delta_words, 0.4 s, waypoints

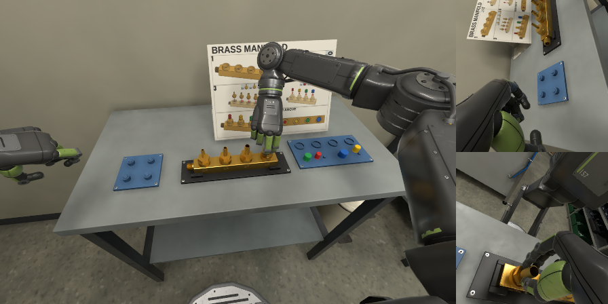R 116 382 375, 1 100 0, -12 0 -99, 11, tips 15 34 125, 24 59 126, 7 60 125, -10 40 62, -21 40 56. L -368 325 245, -23 93 29, -80 0 -61, 22, tips 17 -21 106, 17 -73 107, 6 -43 74, -10 -40 66, -21 -39 60. Base. Head -7 47. Camera 1346, 0 74 68, 100 0 0

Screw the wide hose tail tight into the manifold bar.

R right 1 cw 44 close 11t502515495i498494498m500493497r500500496l500501497 L right 0 open 1t500500500i500500500m500500499r500500500l500500500 B500500500 E500500
